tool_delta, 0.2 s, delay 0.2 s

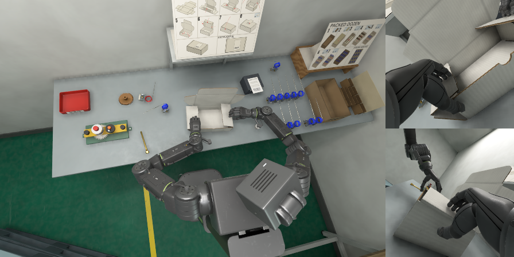R 356 1051 401, -70 71 -6, -71 -69 9, 48, tips 12 9 104, 18 70 105, 3 68 104, -10 70 102, -23 72 92. L 127 1056 343, 6 94 33, 2 33 -95, 65, tips 13 -1 104, 17 -78 105, 3 -78 105, -11 -78 102, -23 -79 90. Base. Camera 1133, 9 95 29, 100 -9 0

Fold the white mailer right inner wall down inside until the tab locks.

R501513514503501500501t500500500i500500500m500502501r500500500 L498506510495501499485t500500500i500500500m500522498r500500500l500500500
